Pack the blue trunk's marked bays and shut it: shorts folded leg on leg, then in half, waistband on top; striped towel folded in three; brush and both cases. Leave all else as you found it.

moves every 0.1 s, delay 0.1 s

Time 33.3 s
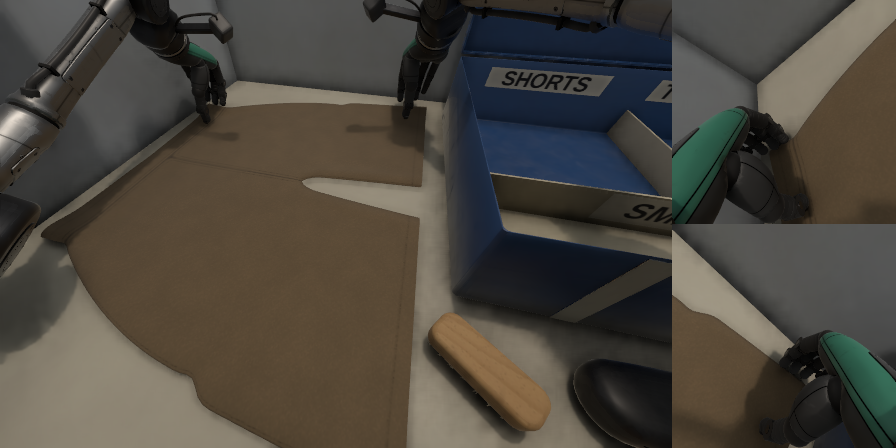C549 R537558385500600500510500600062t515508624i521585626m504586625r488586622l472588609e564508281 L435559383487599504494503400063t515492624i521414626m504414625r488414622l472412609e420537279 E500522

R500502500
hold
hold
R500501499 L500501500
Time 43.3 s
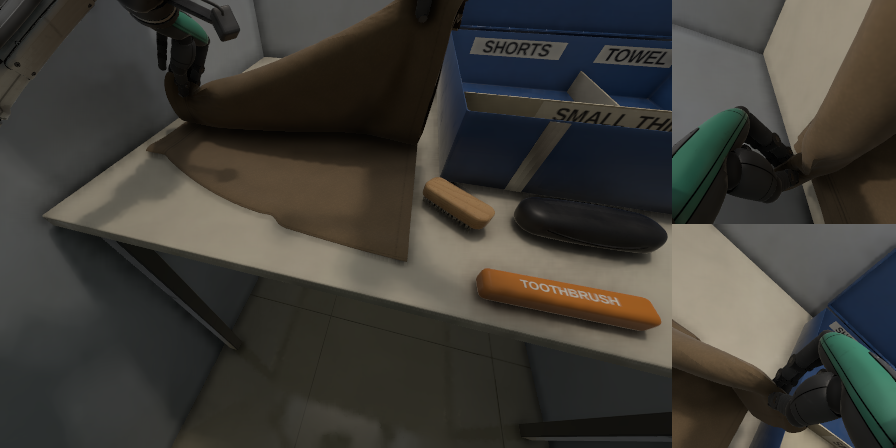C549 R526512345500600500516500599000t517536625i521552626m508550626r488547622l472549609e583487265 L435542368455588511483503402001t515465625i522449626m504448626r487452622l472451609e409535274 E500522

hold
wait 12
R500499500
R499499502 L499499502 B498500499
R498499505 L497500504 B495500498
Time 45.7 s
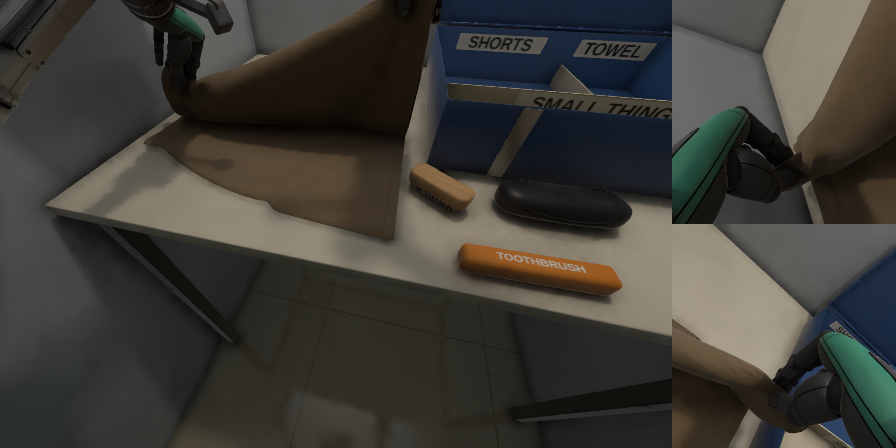C549 R521512354500600500514500599000t517536625i521552626m508550626r488547622l472549609e574488270 L430542375455589510485503401001t515465625i522449626m504448626r487452622l472451609e413533277 E500522

R492500517500499500500 L491501513500499500500 B484499494
R492499516500498500500 L492499513500498501500 B485500494
R492498514 L492498512 B486500494
R493499514 L492500510501499500500 B486500494
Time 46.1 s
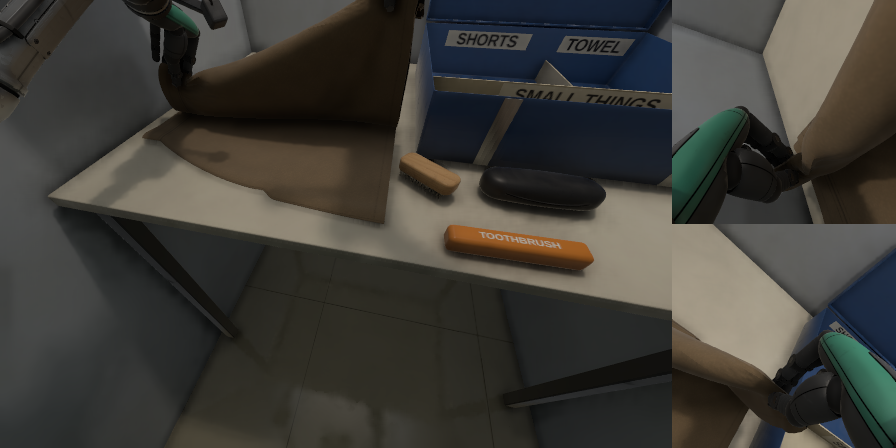C549 R518512361500600499512500599000t517536625i521552626m508550626r488547622l472549609e566490273 L426542380454588509487503401001t515465625i522449626m504448626r487452622l472451609e417530279 E500522

R493499513501499500500 L492500509 B487499495
R495499510 L495498507 B490499496
R497499507 L496498506 B492500497
R498500506 L497500505500499500500 B494500498
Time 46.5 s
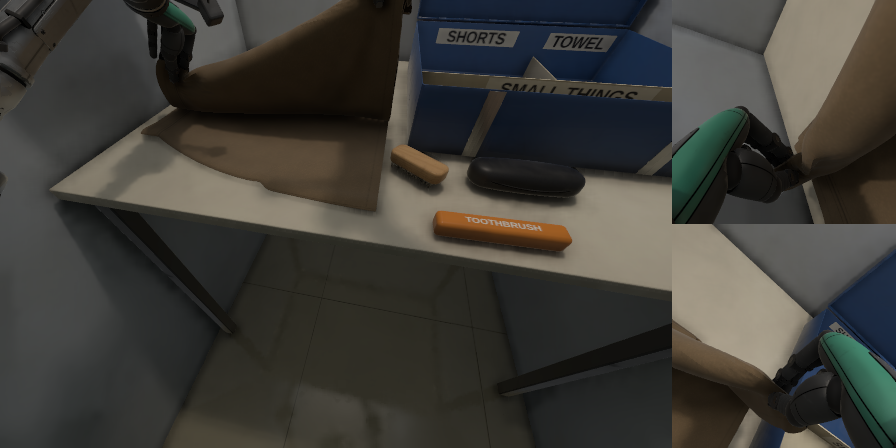C549 R515512366500600500511500599000t517536625i521552626m508550626r488547622l472549609e558492275 L423542384454588509488503401001t515465625i522449626m504448626r487452622l472451609e420528280 E500522

R498500504 L498500503
hold
hold
L499501500
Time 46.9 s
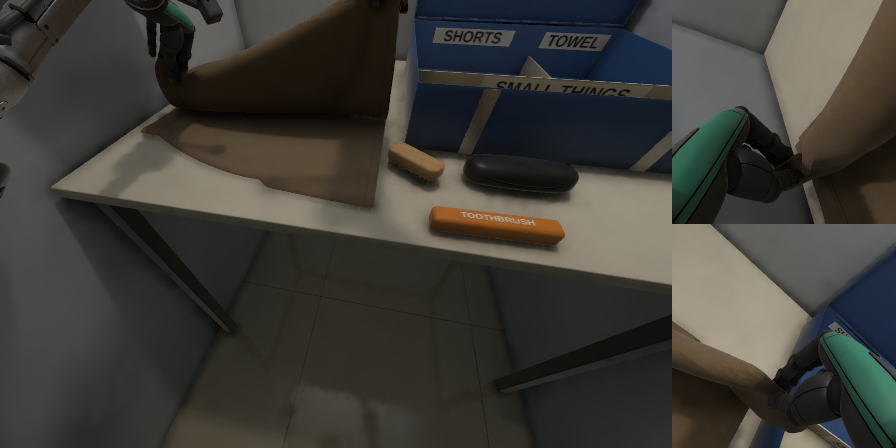C549 R514512368500600500511500599000t517536625i521552626m508550626r488547622l472549609e555493275 L422542386454588508489503401001t515465625i522449626m504448626r487452622l472451609e421527280 E500522

hold
hold
hold
R500499499
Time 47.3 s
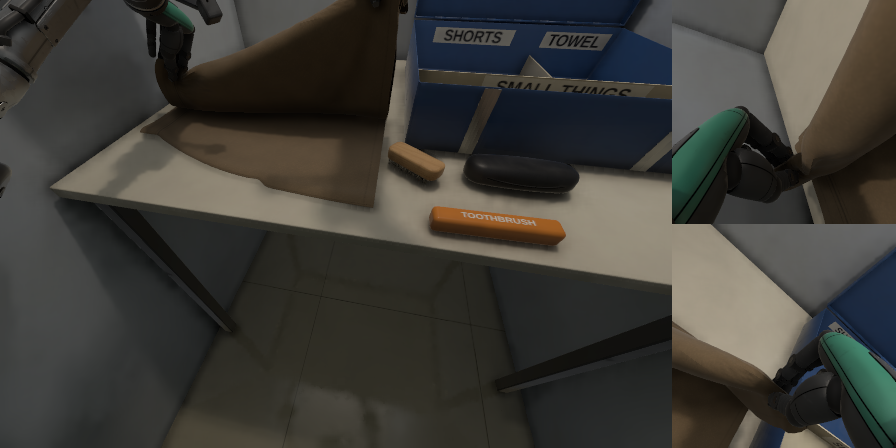C549 R514512368500600500511500599000t517536625i521552626m508550626r488547622l472549609e555492275 L422542386454588508489503401001t515465625i522449626m504448626r487452622l472451609e421527280 E500522

hold
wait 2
Le503504501
Le507508502
Le510511503
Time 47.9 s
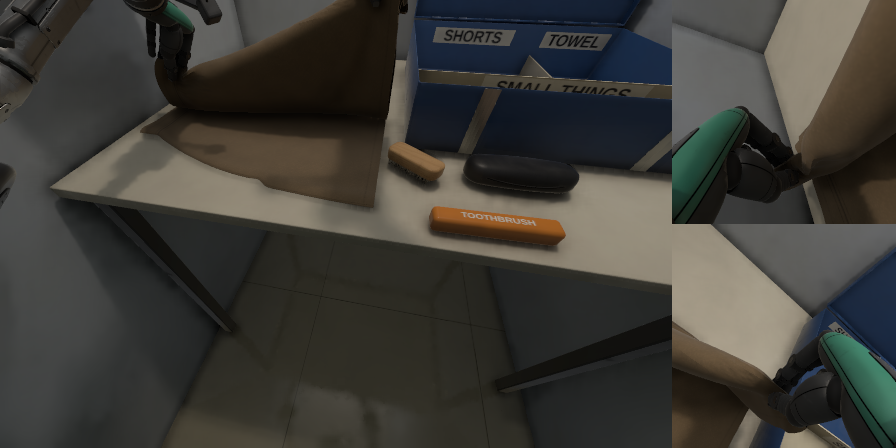C549 R514512368500600500511500599000t517536625i521552626m508550626r488547622l472549609e555492275 L422542386454588508489503401001t515465625i522449626m504448626r487452622l472451609e422528280 E500522

Le511511503
L500499500e513510503
Le513509502
R500499499 Le514509502
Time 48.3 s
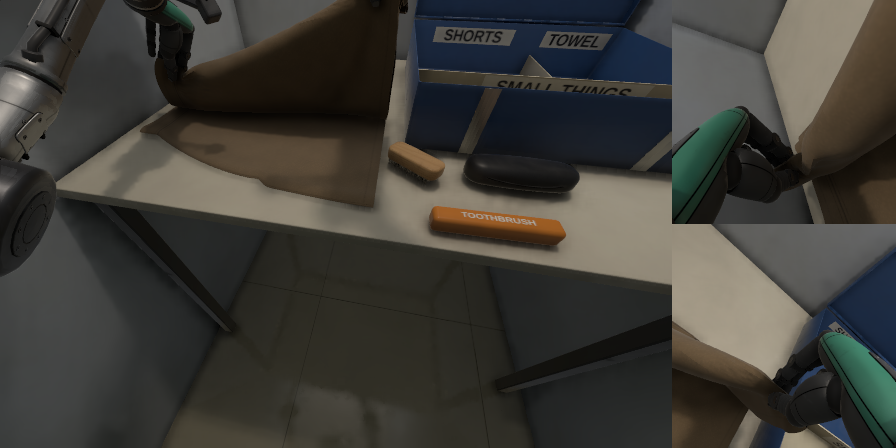C549 R514512368500600500511500599000t517536625i521552626m508550626r488547622l472549609e555492275 L422542386454589508489503401001t515465625i522449626m504448626r487452622l472451609e426532281 E500522

L500499499e514509502
Le510506501
hold
hold
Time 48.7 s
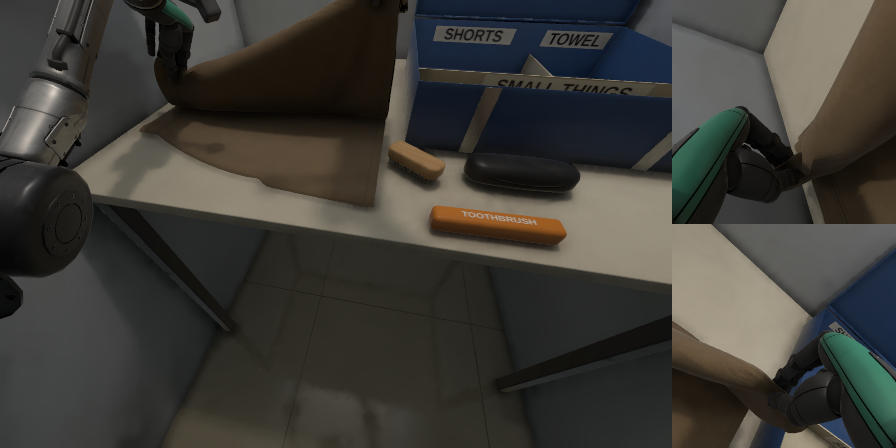C549 R514512368500600500511500599000t517536625i521552626m508550626r488547622l472549609e555492275 L422542385454589508489503401001t515465625i522449626m504448626r487452622l472451609e431535282 E500522

hold
hold
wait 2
R498505492502501500500 L498502497502502499500
R497511484504502500500 L497504494504504498500
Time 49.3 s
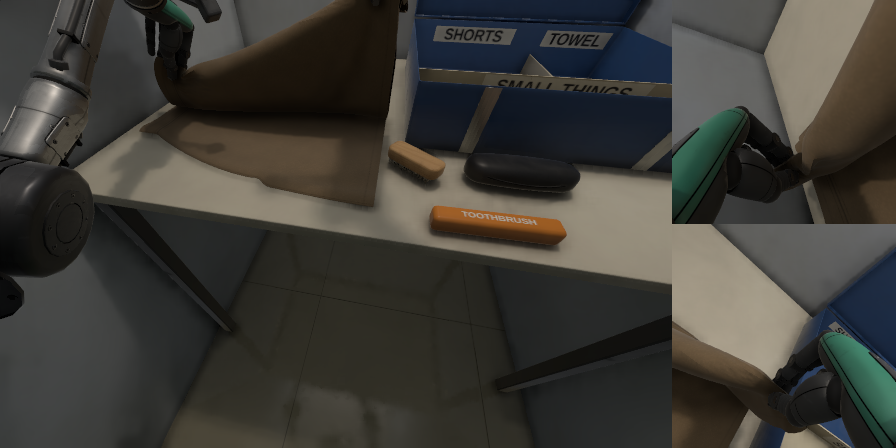C549 R514512368500600500511499599000t517536625i521552626m508550626r488547622l472549609e555492275 L422542385454589508488503401001t515465625i522449626m504448626r487452622l472451609e432535282 E500522

R496514480505502499500 L496506492505504498500
R496513480504501499500 L496504492506504498500
R496514480504501500500t503537482 L496505492505505498500
R496514480504502500500 L496505493505505498500
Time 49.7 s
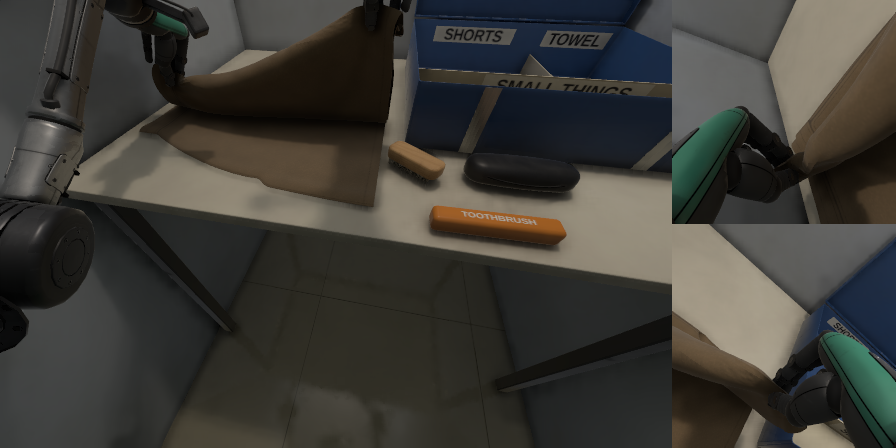C549 R513518360502600507513493599000t517536625i521552626m508550626r488547622l472549609e567491273 L421544383458589518483511402001t515465625i522449626m504448626r487452622l472451609e427544280 E500522

R495514480504502500500 L497505493505505498500
R495514480504502499500 L496505492505505497500
R496514480505502499500 L496506492505504497500
R496514481504502499500 L496506493504504498500
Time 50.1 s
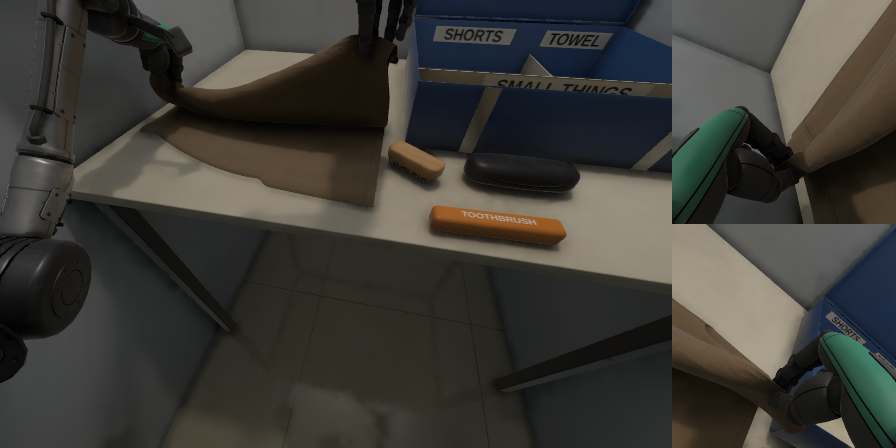C549 R511524352503599514516486598000t517536625i521553626m508550626r488547622l472549609e574490271 L419547380463589527476519405001t515465625i522448626m504448626r487452622l472451609e422553276 E500522

R496515482504501500500 L498505494504504498500
R497516484504501500500 L497504494503504497500
R497517485504501499500 L497504494502503497500
R497516485503501499500 L497503494502503497500
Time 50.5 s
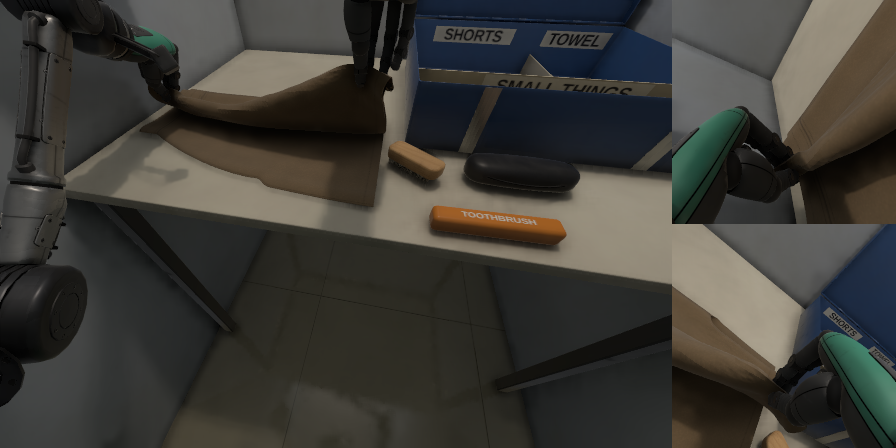C549 R509531346503598521518479596000t517536625i521553626m508550626r488547622l472549609e578490269 L418549378468589533472525407001t515464625i522448626m504448626r487452622l472451609e419559272 E500522

R497516485503501499500 L497504494502503497500
R497517484503501499500e501497498 L497504494502503497500
R496517484504501499500e500498499 L497504494503503497500
R496516485504501499500e499499500 L497503494503504497500
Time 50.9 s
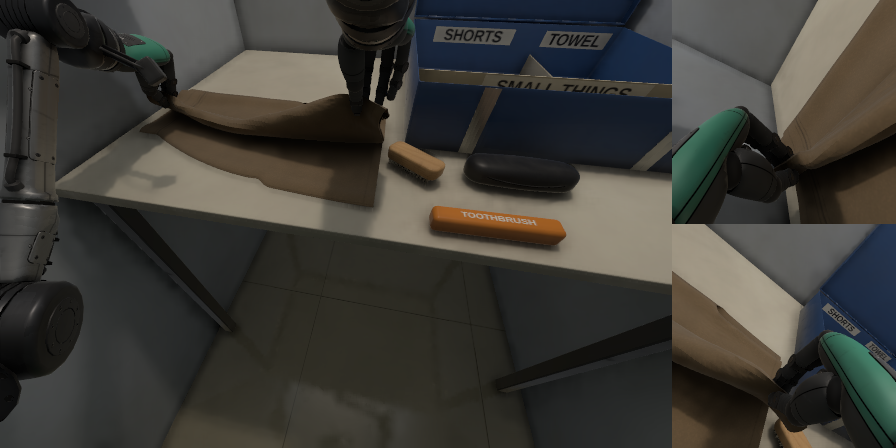C549 R508538340505597526519474595000t517536625i521553626m508550626r488547622l472549609e580490269 L417551376473589537469529409001t515464625i522448626m504448626r487452622l472451609e417563269 E500522

R497518485503501499500 L498504494502504497500
R497517485504501499500 L498504495502503497500
R497517485504501499500 L497504495502503497500
R497516485504502499500 L497504494502503497500
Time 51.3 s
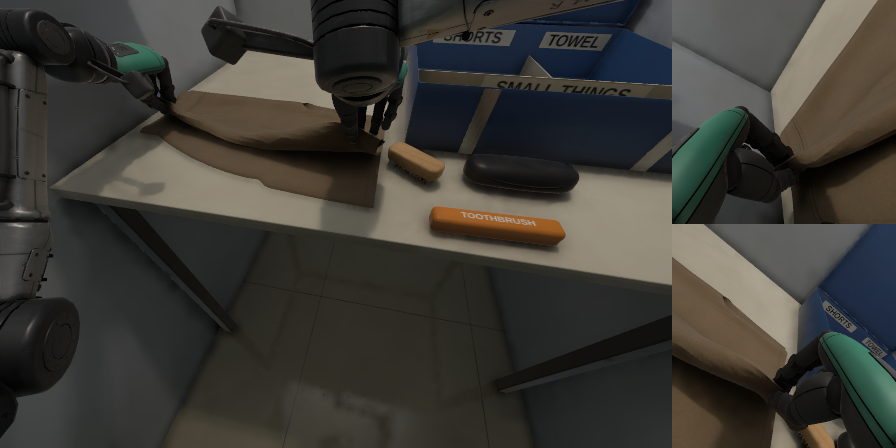C549 R507546334507595532520468593000t517536625i521553626m508550626r488547622l472549609e579491269 L417553374479588542466534412001t515464625i522448626m504448626r487452622l472451609e415566265 E500522

R497517485504502499500 L497504494503503497500
R497515485503501499500 L497504495502503497500
R498509490502500500500 L498502497501502498500
hold
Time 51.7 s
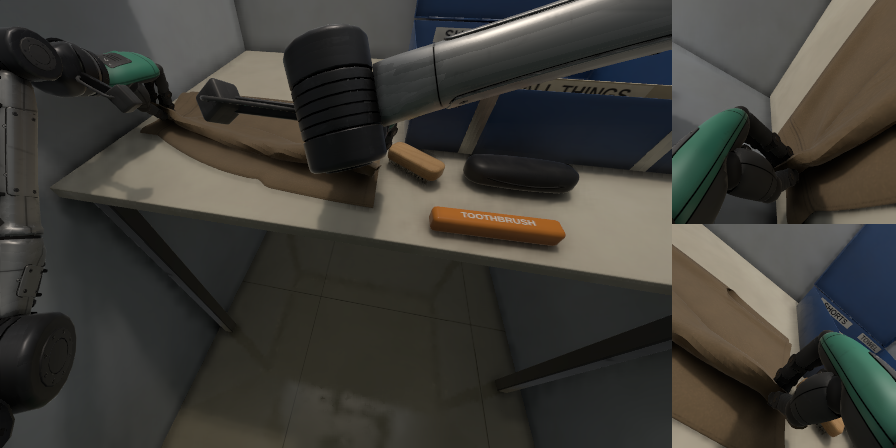C549 R505552328508593536521463591000t517536625i521553626m508550626r488547622l472549609e577492271 L416555372485588545464538415001t515464625i522448626m504448626r487452622l472451609e414569262 E500522

L501499499
R500500500
hold
hold
hold
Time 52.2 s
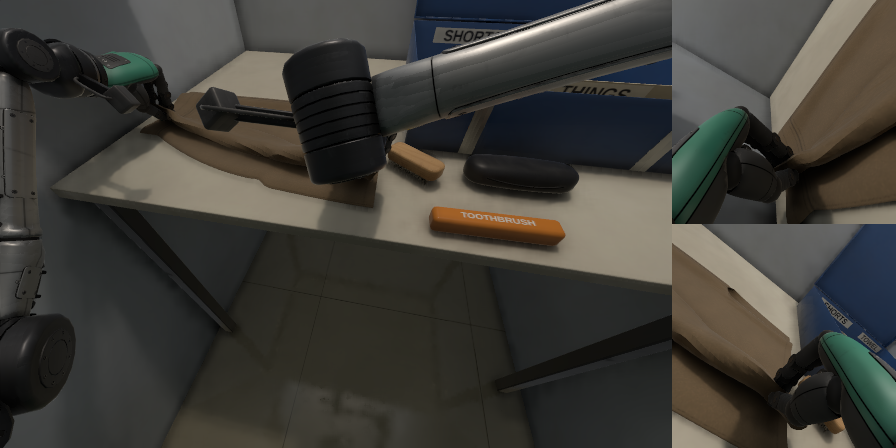C549 R505553328508593536521463590000t517536625i521553626m508550626r488547622l472549609e577492271 L416555372485588545464538415001t515464625i522448626m504448626r487452622l472451609e414570262 E500522

hold
R500500496502500500500 L499500497502501499500
R499502493503500499500 L498500495503502498500
R499502491503500499500 L497501493503502498500
R498502491503500499500 L497500494503502498500
R498502491503500499500 L498501494503502498500
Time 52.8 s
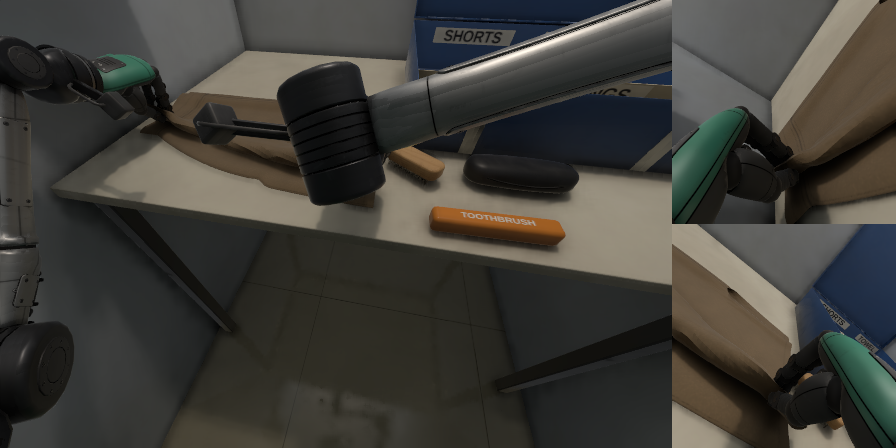C549 R505553326509592539520460589000t517536625i521553626m508550626r488547622l472549609e576492271 L415555371488587548463541417001t515464625i522448626m504448626r487452622l472451609e413572260 E500522

R499502491503500499500 L498500494503502498500
R499502491503499499500 L498500493503502498500
R499502491503499500500 L498500494503502498500
R499503491503500499500 L498501494502501498500
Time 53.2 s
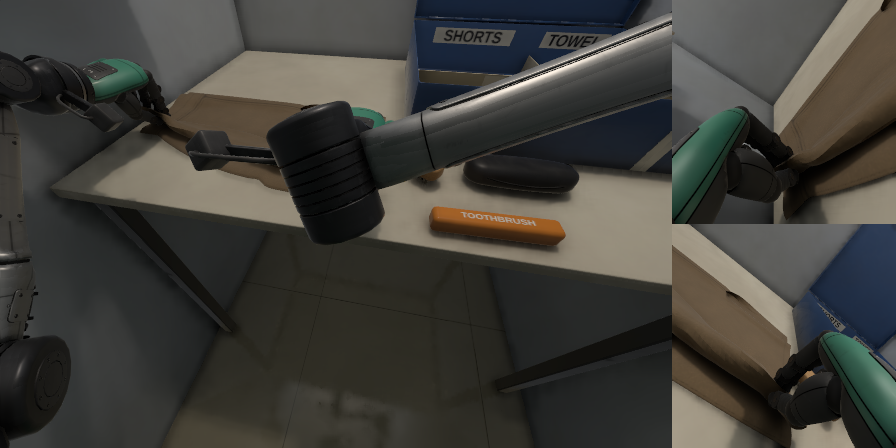C549 R505554322510590543519456588000t517537625i521553626m508550626r488547622l472549609e575491271 L414556368492585552462546420001t515464625i522448626m504448626r487452622l472451609e412574257 E500522

R499503491503500499500 L498500494502501498500
R498503491503500499500 L497500494503502497500
R498502492503500500500 L497501494503502498500
R499501495 L499500496502501499500
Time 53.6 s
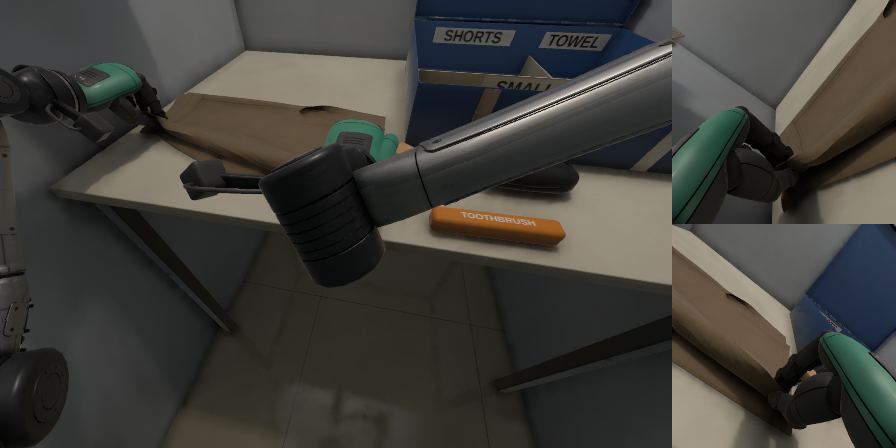C549 R504556319510588547518452586000t517537625i521553626m508550626r488547622l472549609e573491272 L413556366496583556462550422001t515464625i522448626m504448626r487452622l472451609e412577254 E500522

R500500498501500500500
hold
hold
R502489509499499500500 L501496504500499502500
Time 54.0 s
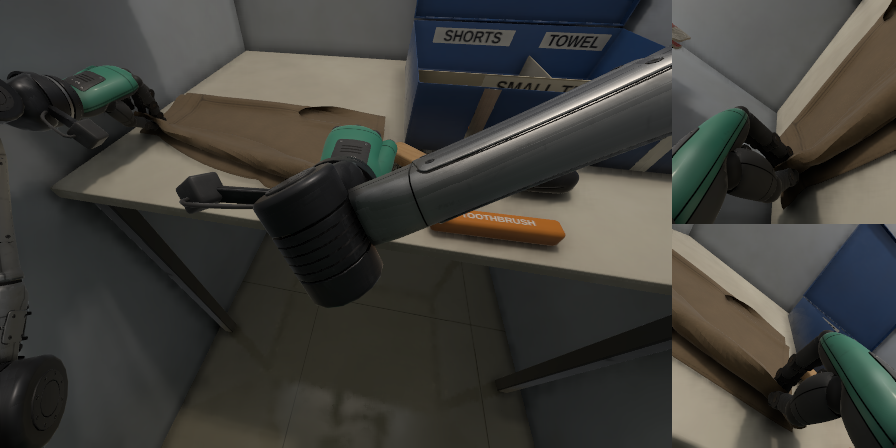C549 R504556318510587549518450585000t517537625i521553626m508551626r488547622l472549609e572491272 L413556365497582557462552423001t515464625i522448626m504448626r487452622l472451609e412578253 E500522

R504478519498499500500 L503493507499498504500
R506472525 L505490509499497505500
R505473525499499500500 L505491509499497506500
R504473525498499501500 L504492510499497506500
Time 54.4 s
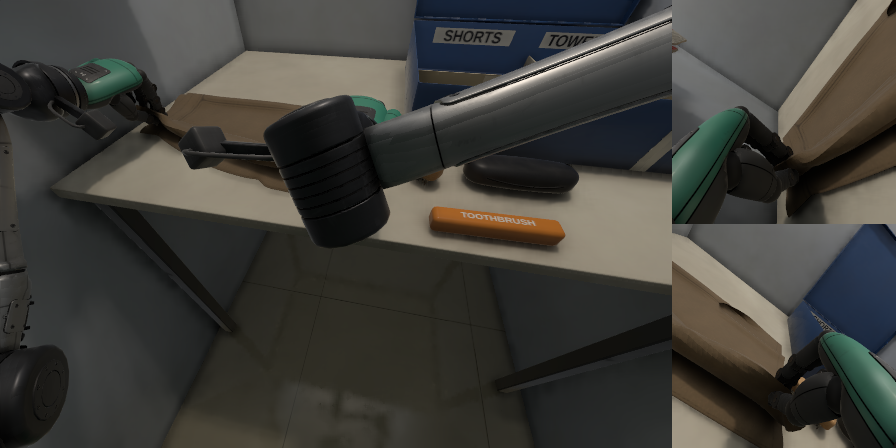C549 R505549325510588547518452586000t517537625i521553626m508550626r488547622l472549609e576489270 L414554368492582556461549422001t515464625i522448626m504448626r487452622l472451609e412575256 E500522

R505472525498499501500e513505498 L503491509499497505500
R505473524e511507500 L504490509499497505500
R505474524499499500500 L505491509499497505500
R504473524499499500500 L505491510499497505500
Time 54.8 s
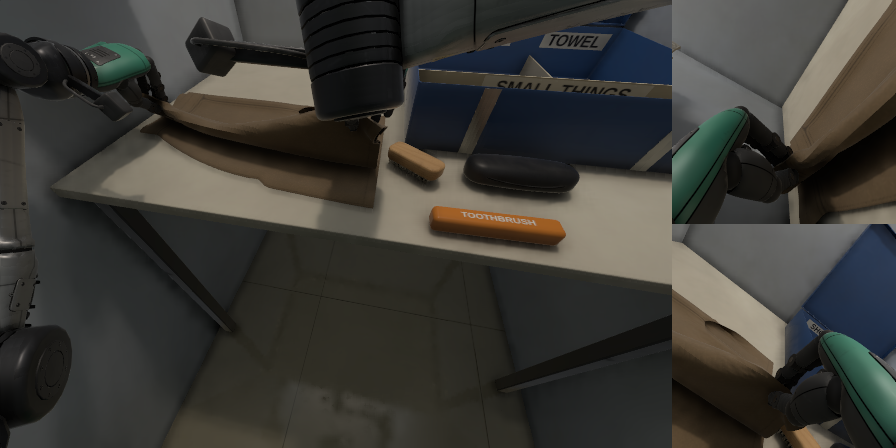C549 R507538335509589545517454587000t517537625i521553626m508550626r488547622l472549609e580490269 L415550372483582554461545420001t515464625i522448626m504448626r487452622l472451609e413571260 E500522

R505473525499499501500 L504491509499498505500
R505476526499499501500 L503491510500498505500
R505481527 L503492511500498504500
R504483527 L504493512500497503500
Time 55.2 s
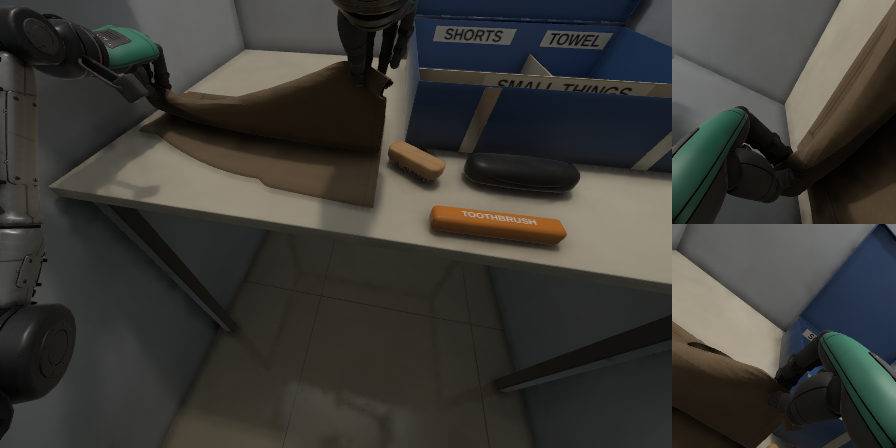C549 R509527345508590543516457589000t517537625i521553626m508550626r488547622l472549609e580489268 L417547376475582552461541418001t515464625i522448626m504448626r487452622l472451609e414567265 E500522

R504482528500500500500 L503493513500497502500
R504482528 L504493513500498502500
R505482528500500501500 L503493512500498502500
R505483527 L504493512500498503500
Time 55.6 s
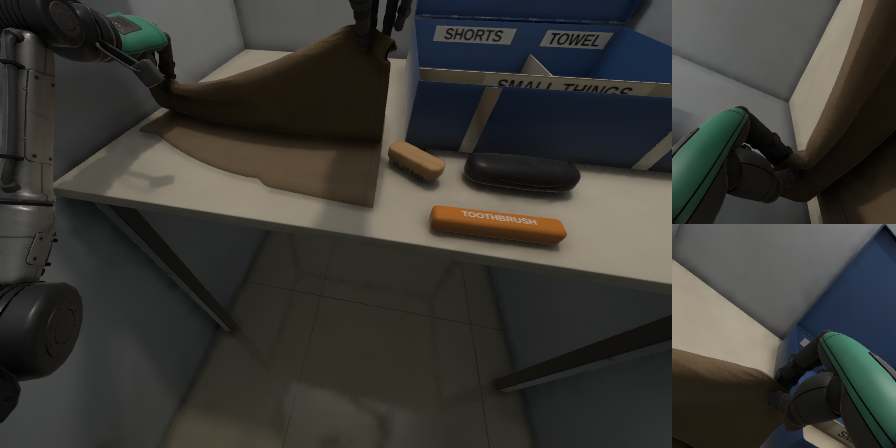C549 R511520357508591542516458589000t517537625i521553626m508550626r488547622l472549609e577490270 L418544381470581551462539416001t515464625i522448626m504448626r487452622l472451609e417562269 E500522

R505482527500500500500 L503493512500498503500
R504482527 L504493512500498503500
R504482528500500500500 L503493512500498502500
R504482528 L503493512501498502500
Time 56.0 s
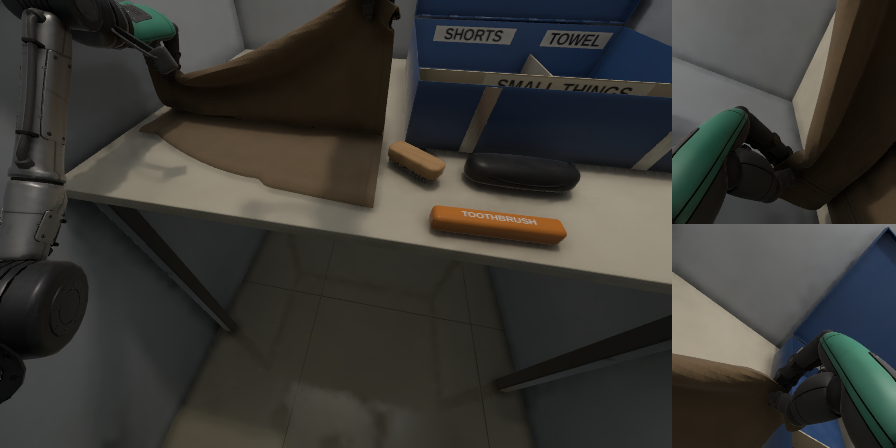C549 R512513369508591541516459590000t517537625i521553626m508550626r488547622l472549609e571491272 L420541386466580549463537415001t515464625i522448626m504448626r487452622l472451609e420557273 E500522

R504483526500500501500 L503493511501498502500
R503489516 L503495507500498502500
L501497502500499501500
hold
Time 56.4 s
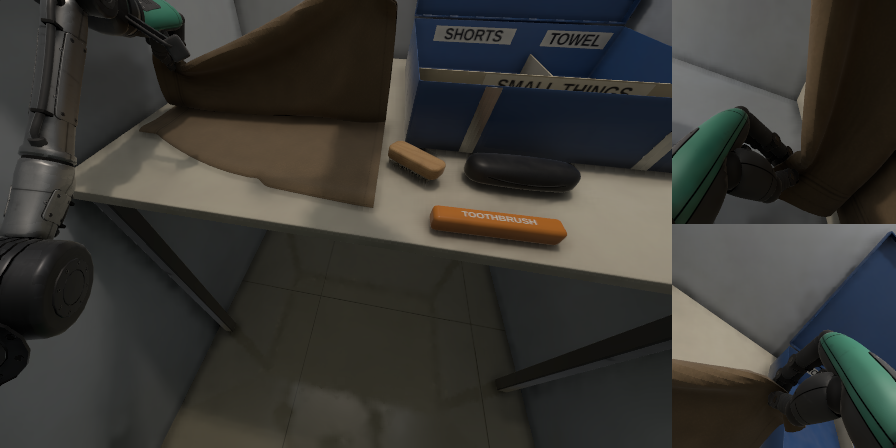C549 R514508379507592539516460590000t517537625i521553626m508550626r488547622l472549609e563492275 L421539391462579548464536414001t515464625i522448626m504448626r487452622l472451609e423553276 E500522

hold
hold
hold
R501498500
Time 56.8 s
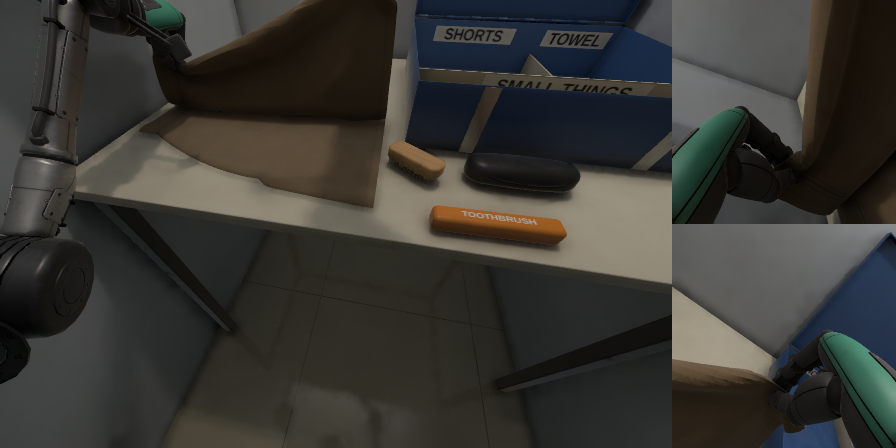C549 R514508379507591540516459590000t517537625i521553626m508550626r488547622l472549609e563492275 L421539391462579548464536414001t515464625i522448626m504448626r487452622l472451609e423553276 E500522

hold
hold
hold
hold
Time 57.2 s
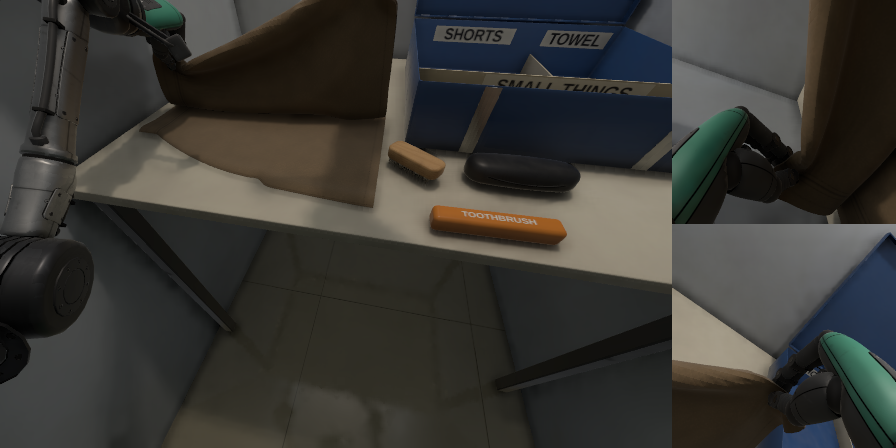C549 R514507379507591540516459590000t517537625i521553626m508550626r488547622l472549609e563492275 L421539391462579548464536414001t515464625i522448626m504448626r487452622l472451609e423553276 E500522

hold
hold
hold
hold
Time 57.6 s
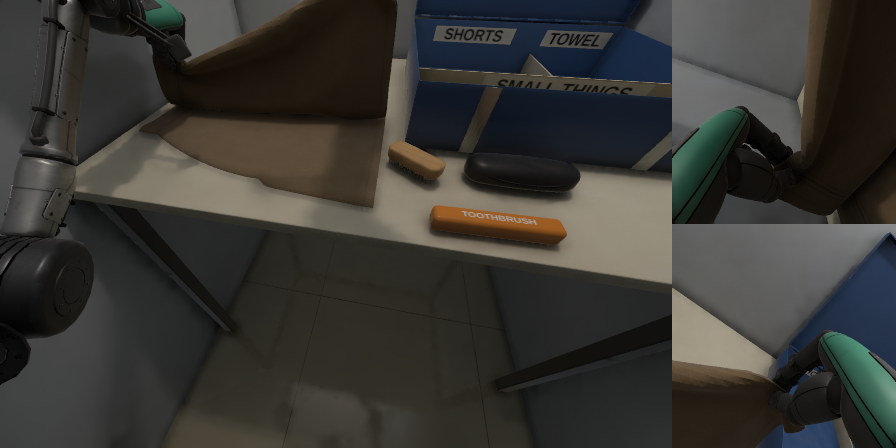C549 R514507379507591540516459590000t517537625i521553626m508550626r488547622l472549609e563492275 L421539391462579548464536414001t515464625i522448626m504448626r487452622l472451609e423553276 E500522

hold
hold
hold
hold
R501499506 L500499501
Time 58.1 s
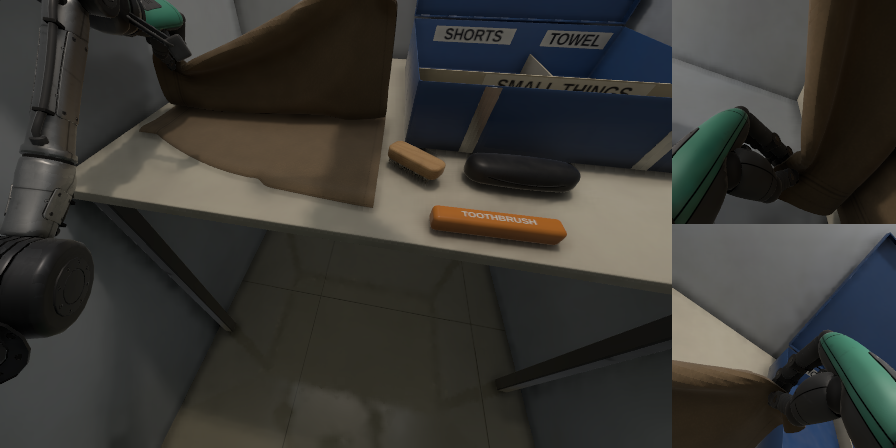C549 R514507379507591540516459590000t517537625i521553626m508550626r488547622l472549609e563492275 L421539391462579548464536414001t515464625i522448626m504448626r487452622l472451609e423553276 E500522

R502499514 L500499503
R502500518 L500500504
R502501516 L500500503
R501503508 L500501500
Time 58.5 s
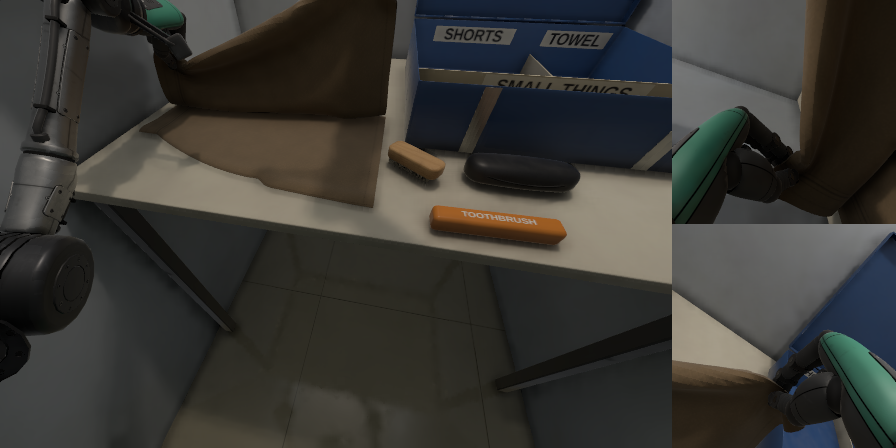C549 R515507384507591540516460590000t517537625i521553626m508550626r488547622l472549609e558494276 L421539392462579548464536414001t515464625i522448626m504448626r487452622l472451609e423552276 E500522

R500504501 L499502497500500499500
R500506497 L499503496
R500507496 L499503496
R499508496 L499503497
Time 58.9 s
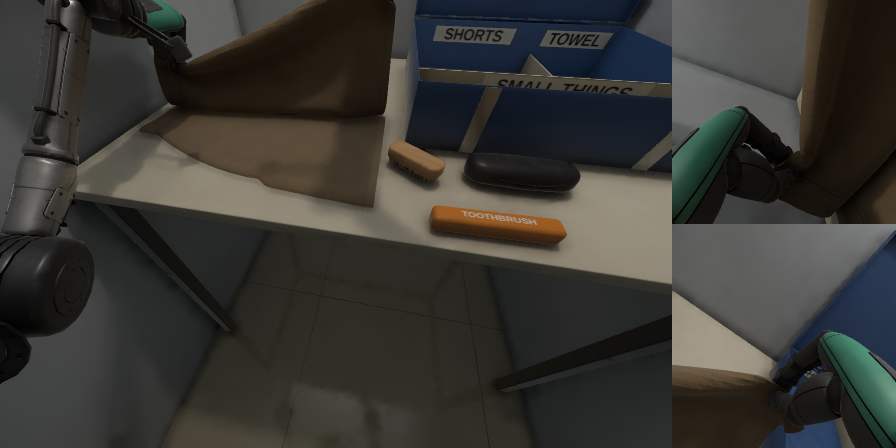C549 R515509386507591540516459590000t517537625i521553626m508550626r488547622l472549609e557495277 L421540391463579548465536414001t515464625i522448626m504448626r487452622l472451609e423553276 E500522

R500508495 L498503496500500499500
R499511490 L498503495499501498500
R498513484499500500500 L498504494
R497515481 L498504494499501499500
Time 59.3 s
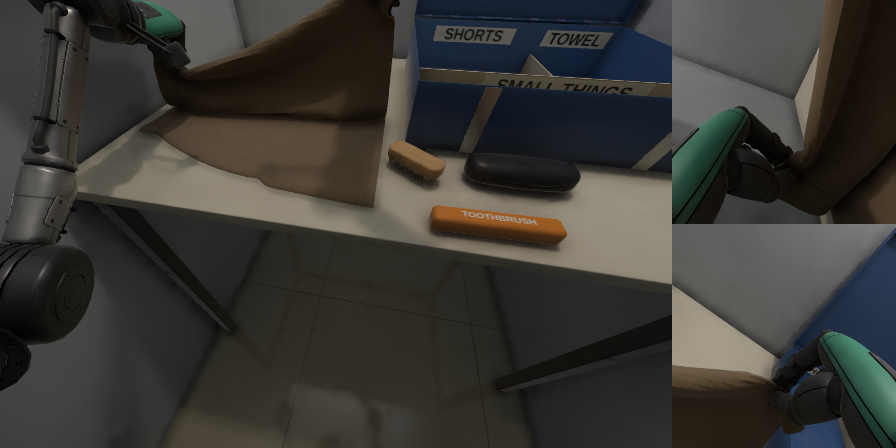C549 R514514383507591540516459590000t517537625i521553626m508550626r488547622l472549609e561496276 L420542390464580548465536414001t515464625i522448626m504448626r487452622l472451609e422555275 E500522

R497516480 L498505494499501498500
R497516481499500500500e513496496 L498505494499501498500
R497515481 L498505494499501498500
R497515481499500500500 L498504494499501498500
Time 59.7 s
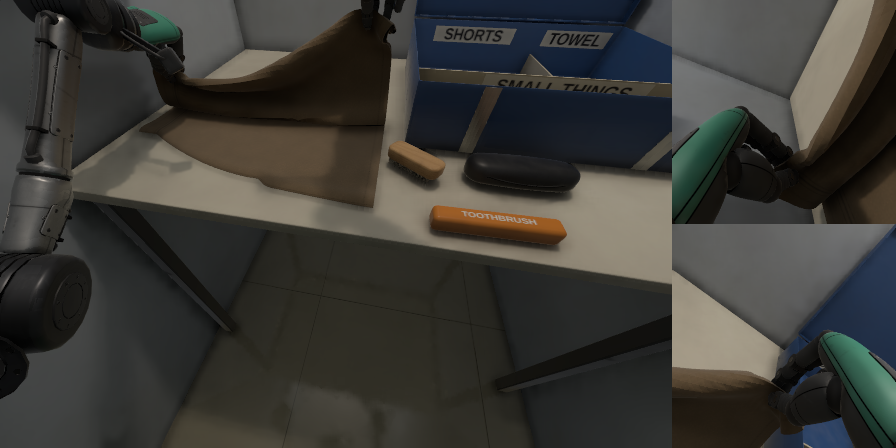C549 R513521376507592540516460590000t517537625i521553626m508550626r488547622l472549609e568495275 L420544388467582547464536414001t515464625i522448626m504448626r487452622l472451609e420557273 E500522

R497517480 L498504493499501498500
R497517481498500500500 L498505494499501498500
R497516481 L498505494
R496515481 L498505494499501498500
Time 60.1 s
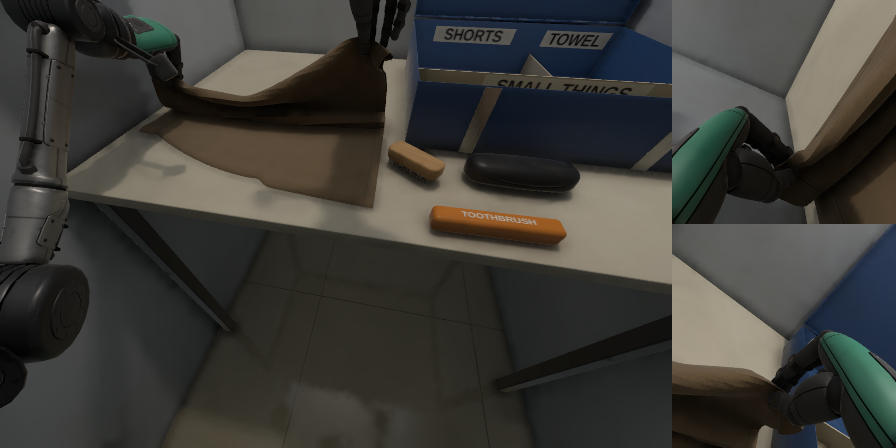C549 R512528368507592538516461591000t517537625i521553626m508550626r488547622l472549609e573494274 L419546385470583547464536414001t515464625i522448626m504448626r487452622l472451609e419559272 E500522

R497515481499500501500 L498505494499501498500
R498514482 L498503494499501498500
R497513483499501500500 L499503494499501498500
R497513484 L499504494500501498500
